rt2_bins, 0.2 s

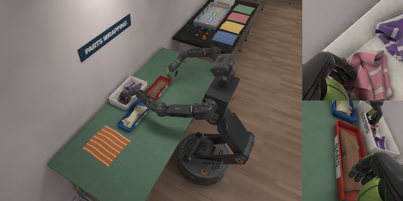R 494 -170 112, 1 0 -100, 51 86 1, 42, tips 15 18 124, 21 75 125, 4 75 125, -13 76 122, -28 78 109. L 748 226 24, 12 0 -99, -99 0 -12, 39, tips 15 -21 124, 21 -74 125, 4 -74 125, -12 -75 121, -27 -77 110. Base. Camera -155 1221 1407, 37 -58 -73, -85 -53 -1

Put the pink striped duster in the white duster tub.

0 128 128 128 128 128 128 143 128 128 128 128 128 128 128 128 128 128 128 128 128 128 128 129 128 128 128 128 128 0 129 150 125 128 107 126 128 116 129 128 117 129 128 117 124 128 128 128
